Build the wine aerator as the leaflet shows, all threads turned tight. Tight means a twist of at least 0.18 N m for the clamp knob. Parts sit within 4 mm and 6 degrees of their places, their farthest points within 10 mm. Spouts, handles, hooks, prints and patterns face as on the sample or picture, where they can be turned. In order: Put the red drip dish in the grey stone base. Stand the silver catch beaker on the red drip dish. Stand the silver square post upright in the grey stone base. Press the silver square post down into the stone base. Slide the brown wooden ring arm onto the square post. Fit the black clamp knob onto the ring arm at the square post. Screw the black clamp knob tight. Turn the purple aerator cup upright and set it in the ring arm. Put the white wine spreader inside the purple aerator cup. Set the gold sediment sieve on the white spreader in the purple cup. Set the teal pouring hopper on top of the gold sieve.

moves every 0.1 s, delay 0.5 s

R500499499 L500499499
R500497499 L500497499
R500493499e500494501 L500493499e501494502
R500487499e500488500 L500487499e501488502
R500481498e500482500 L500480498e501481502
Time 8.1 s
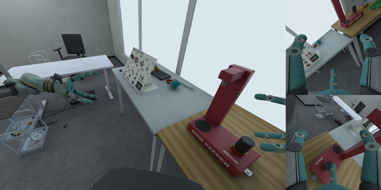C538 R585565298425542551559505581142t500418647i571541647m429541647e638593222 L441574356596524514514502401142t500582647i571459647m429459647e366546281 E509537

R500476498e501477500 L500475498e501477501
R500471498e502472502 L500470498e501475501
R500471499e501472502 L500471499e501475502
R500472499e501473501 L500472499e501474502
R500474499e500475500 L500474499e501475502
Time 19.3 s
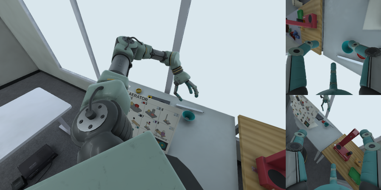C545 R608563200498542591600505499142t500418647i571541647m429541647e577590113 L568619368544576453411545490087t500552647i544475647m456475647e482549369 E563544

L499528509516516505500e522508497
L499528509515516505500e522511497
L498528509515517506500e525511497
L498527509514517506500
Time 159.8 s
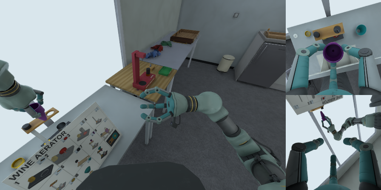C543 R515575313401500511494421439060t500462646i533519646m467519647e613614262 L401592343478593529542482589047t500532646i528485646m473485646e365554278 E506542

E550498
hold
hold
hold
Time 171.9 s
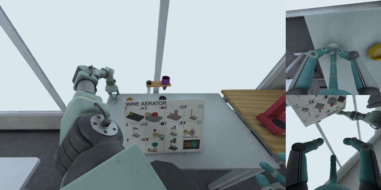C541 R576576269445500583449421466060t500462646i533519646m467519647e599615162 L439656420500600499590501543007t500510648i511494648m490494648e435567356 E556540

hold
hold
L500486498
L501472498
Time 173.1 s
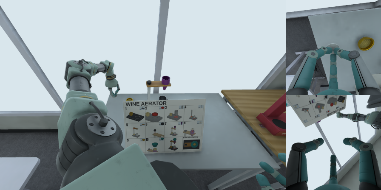C541 R576576269445500583449421466060t500462646i533519646m467519647e599615162 L444639418500600499591500541006t500510646i510494646m490494647e428558353 E556540

L551457487500507500500
L551457487500507499500
Re500500502 L551457487500507499500e528501513
L550457488500507500500t500492496m511506493e532499516
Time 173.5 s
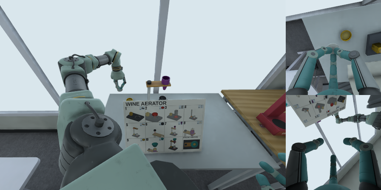C541 R576576269445500583449421466060t500462646i533519646m467519647e599615162 L460621415500600500594500535006t500510646i510494646m490494647e427555353 E556540

L550457488500507500500e537496516
Re500501501 L551457487500507500500e540491515
L551457487500507500500e541484512
L551457487500507500500e543477511
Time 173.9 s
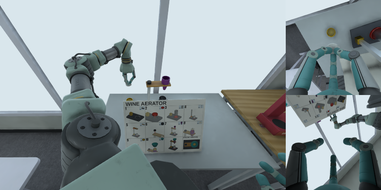C541 R576576269445500583449421466060t500462646i533519646m467519647e599615162 L479607411500600500596500526006t500510646i510494646m490494647e434556356 E556540

L550457487500507500500e544469509
L551457487500507500500e544464505
L552459487500507500500e545460501
L553464487500506500500e549462499
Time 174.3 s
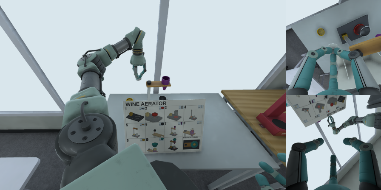C541 R576576269445500583449421466060t500462646i533519646m467519647e599615162 L497592407500600500598500518006t500510646i510494646m490494646e447553361 E556540

L554480487501505500500e547476498
L552498488501504499500
L537520491501503499500
L520533494500502499500
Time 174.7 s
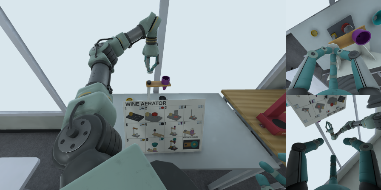C541 R575576269445500583449421466060t500462646i533519646m467519647e599615162 L515577403500600500600500509006t500510646i510494646m490494646e461541363 E556540

L506534497
L500527498
L499515499
hold
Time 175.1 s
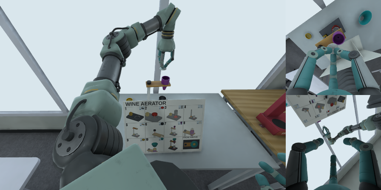C541 R575576269445500583449421466060t500462646i533519646m467519647e598615162 L533575399500600501600500503006t500510646i510494646m490494646e475536363 E556540

hold
hold
hold
L500501500
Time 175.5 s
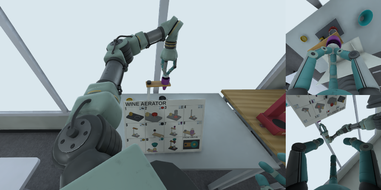C541 R575576269445500583449421466060t500462646i533519646m467519647e599615162 L535586399501600500600499502006t500510646i510494646m490494646e475542364 E556540

L501504501499500501500
L502508500
L501510499
L500511499
L499509499
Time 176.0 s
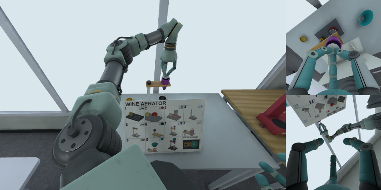C541 R575576269445500583449421466060t500462646i533519646m467519647e599615162 L535586399501600500600499502006t500510646i510494646m490494646e475543364 E556540

L499506498
hold
hold
hold
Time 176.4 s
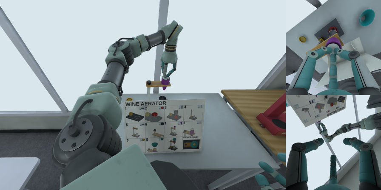C541 R575576269445500583449421466060t500462646i533519646m467519647e599615162 L536589399500600499600500502006t500510646i510494646m490494646e476545365 E556540

Lt500494497i492505495m509504495
Lt500498499i497502498m503501498
Lt500501500i501500500m499500500
Lt500502500i502499500m498499500
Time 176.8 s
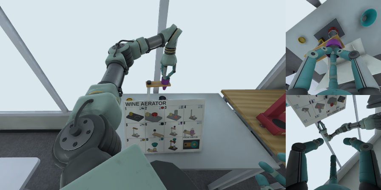C541 R575576269445500583449421466060t500462646i533519646m467519647e599615162 L536592399500600499600500502006t500510646i510494646m490494646e476546365 E556540

Lt500503500i503498500m497499500
Lt500503500i503498500m497498500
hold
hold
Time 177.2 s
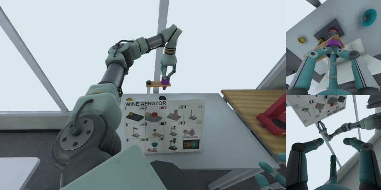C541 R575576269445500583449421466060t500462646i533519646m467519647e599615162 L536592399500600499600500502008t500511647i511494646m490494646e476546365 E556540

L499498499i502499500m498499500
L499497499t500502500
Li503498501m498499501
L500495498t500501500
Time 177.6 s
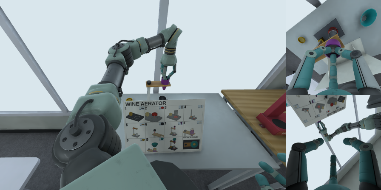C541 R575576269445500583449421466060t500462646i533519646m467519647e599615162 L536592399500600499600500502013t500514646i514492646m487493646e476546365 E556540

L500493498
L500491498t500499500
L499490499t500501500i498501500m501500500
L499492499i498501500
hold
L500497498m499500500
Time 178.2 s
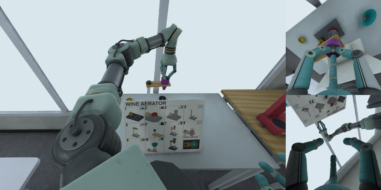C541 R575576269445500583449421466060t500462646i533519646m467519647e599615162 L536591399500600499600500502017t500515646i515491646m486492646e476545365 E556540

Lm499500500
hold
L499497498t500505500i504498500m496498500
L496488499t500513500i511494500m489494500
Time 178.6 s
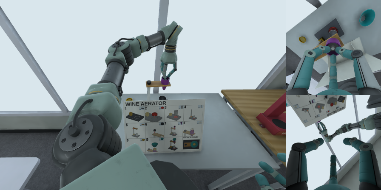C541 R575576269445500583449421466060t500462646i533519646m467519647e599615162 L536588399500600499600500502017t500516646i515492647m486492647e476544365 E556540

L491479501t500520500i518490500m483490500
L475480505t500523500i520488500m480488500
L458488509500499500500i515491500m485491500
L444500512500498500500t500508500
L439507514500497500500
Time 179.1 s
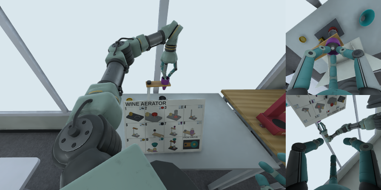C541 R575576269445500583449421466060t500462646i533519646m467519647e599615162 L536587399500600499600500502026t500522646i518490646m482490647e476543364 E556540

L439512514500497500500
L440514514500497500500
L441515513
L441517513501497500500
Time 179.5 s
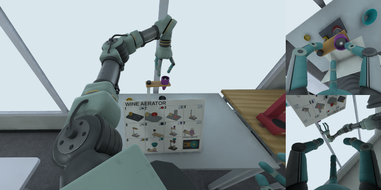C541 R575576269445500583449421466060t500462646i533519646m467519647e599615162 L520583403500600499600500504071t500544647i538478647m463478647e466541364 E556540

L443523513501497500500
L446529512500497500500
L452537511500497500500
L459544509500497500500
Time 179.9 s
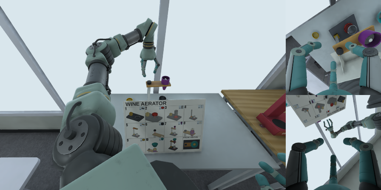C541 R575576269445500583449421466060t500462646i533519646m467519647e599615162 L502588408500600499600500507072t500544647i538478647m462478647e451545362 E556540

L468551507501497500500
L475555504501497500500
L484559502501497500500
L490560501500497500500
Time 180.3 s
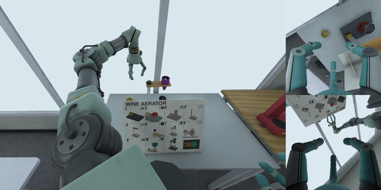C541 R576576269445500583449421466060t500462646i533519646m467519647e599615162 L482599413501600499599499510072t500544647i538478647m462478647e439551359 E556540

L496561500500497500500
L499559499
L500553499501498500500
L500545499
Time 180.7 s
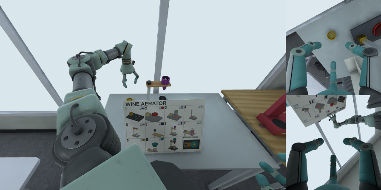C541 R576576269445500583449421466060t500462646i533519646m467519647e599615162 L472622416500600500599500515072t500544647i538478647m462478647e434555356 E556540

L499534499
L500525498
L500513498
hold
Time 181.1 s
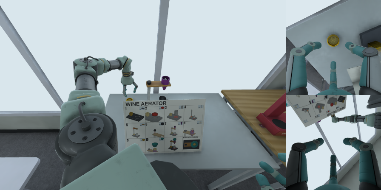C541 R576576269445500583449421466060t500462646i533519646m467519647e599615162 L472641416500600499599500517072t500544647i538478647m462478647e438560358 E556540

hold
hold
hold
hold
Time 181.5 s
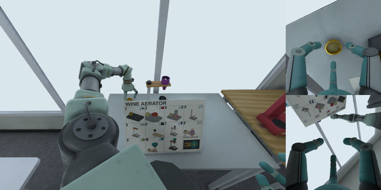C541 R576576269445500583449421466060t500462646i533519646m467519647e599615162 L472652416500600500598500518072t500544647i538478647m462478647e441563359 E556540

hold
L500497499
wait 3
L499505499t500496500i496502500m504502500
L499511499t500495500
L499515498t500495500i496502500m504503500
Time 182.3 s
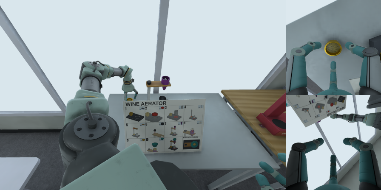C541 R576576269445500583449421466060t500462646i533519646m467519647e599615162 L472652416500600500598500518072t500544647i538478647m462478647e441563359 E556540

L499512499t500495500i496503500m504503500
L499507498t500495500i496503500m504503500
Lt500495500i496503500m505502500
Lt500495500i495502500m505502500
L500498499t500495500i495502500m505502500
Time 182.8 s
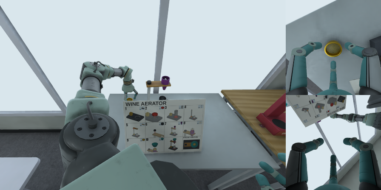C541 R576576269445500583449421466060t500462646i533519646m467519647e599615162 L472654416500600500598500518065t500540647i535479647m465479647e442564360 E556540

Lt500495500i495502500m504503500
Lt500498499i497502499m503502499
Lt500494498i492505497m509505497
Lt500490496i487508494m514508494
